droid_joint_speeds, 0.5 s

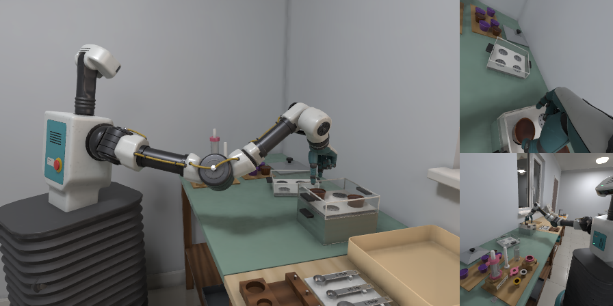R joints 65 64 62 65 -97 -33, 486 -658 165, 1 0 -100, 98 18 1, 41, tips 15 8 124, 15 86 125, 6 44 74, -10 41 64, -22 40 58. Torso joints 199. Base. Camera -504 -1128 521, 74 63 -25, 65 -76 -1

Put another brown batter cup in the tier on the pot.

[-0.08, -0.34, 0.45, -0.27, 0.00, 0.51, 0.57, 0.000, 0.000, 0.000, 0.000, 0.000, 0.000, 0.000, 0.000, 0.000, 0.000, -0.002, 0.001, -0.002, 0.000, 0.002, 0.000, 0.000, 0.000, 0.000]
